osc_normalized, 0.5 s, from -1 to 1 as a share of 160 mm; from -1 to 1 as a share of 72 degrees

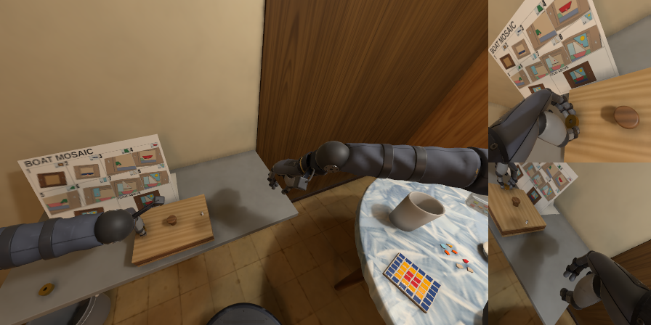R 484 -124 174, 0 0 -100, 70 71 0, 21, tips 15 29 124, 24 64 125, 6 64 125, -10 40 66, -22 39 60. L 391 352 69, -1 0 -100, -71 -70 0, 22, tips 16 -28 124, 23 -63 125, 6 -66 125, -10 -40 63, -21 -39 57. Base. Camera 134 -1 618, 73 0 -68, -1 -100 0

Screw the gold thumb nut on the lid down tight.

[0.000, 0.000, 0.000, 0.000, 0.000, 0.000, 0.57, 0.000, 0.000, 0.000, 0.000, 0.000, 0.000, 0.000, 0.000, 0.000, 0.000, 0.000, 0.000, 0.000, 0.000, 0.000, -0.001, -0.010, -0.003, -0.001, 0.004, -0.675, 0.89, -0.002, -0.014, -0.006, -0.002, 0.016, 0.001, 0.000, 0.012, -0.004, 0.001, 0.000, -0.024, -0.001, 0.000, -0.017, 0.000, 0.000, 0.000]
